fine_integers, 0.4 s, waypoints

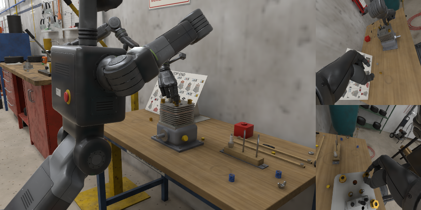R 378 -49 971, 21 -14 -97, -53 -85 0, 5, tips 14 33 124, 15 61 125, 7 44 67, -10 40 59, -21 40 53. L 411 364 1112, 0 0 -100, -50 87 0, 14, tips 16 -27 124, 15 -68 125, 6 -44 74, -10 -41 66, -22 -39 60. Base. Camera -352 -892 1233, 58 78 -24, 80 -60 -1
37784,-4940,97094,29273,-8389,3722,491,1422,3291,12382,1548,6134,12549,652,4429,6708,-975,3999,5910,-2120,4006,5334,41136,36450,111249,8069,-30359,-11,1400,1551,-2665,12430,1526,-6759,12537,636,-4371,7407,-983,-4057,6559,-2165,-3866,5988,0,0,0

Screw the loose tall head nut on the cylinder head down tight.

37998,-4829,97094,25950,-14892,3292,0,1791,4511,12036,1743,4696,12098,654,4430,6414,-972,4143,5724,-2118,4102,5240,41184,36428,111215,8067,-30349,-8,1368,1553,-2632,12447,1515,-6755,12495,637,-4317,7350,-984,-4061,6545,-2146,-3860,5989,-1,13,3
